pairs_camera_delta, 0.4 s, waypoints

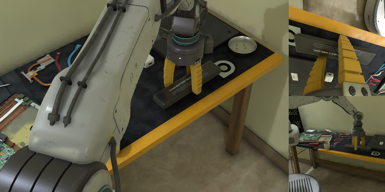R 108 -37 967, 7 69 72, -38 69 -62, 64. Camera 723, -7 -69 -73

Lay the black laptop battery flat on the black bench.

position x=+12 y=+22 z=+17 rotation rx=+0.0 ry=+1.1 rz=+1.2 grip=-10
